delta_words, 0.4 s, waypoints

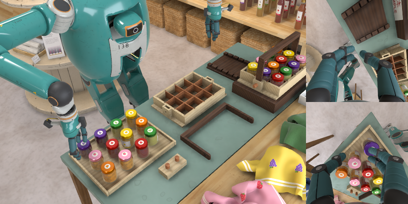R -310 810 741, 0 100 4, -1 -3 100, 54, tips 0 -36 145, 12 35 146, -12 35 146. L 198 750 1292, -1 100 1, 21 1 -98, 12, tips 0 15 146, 12 -14 147, -12 -14 146. Base. Camera 1711, -5 65 76, 100 8 0

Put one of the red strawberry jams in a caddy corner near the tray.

R right 0 open 1t500500500i500500500m500500500 L near 1 open 1t500500500i500501500m500501500 B524560497
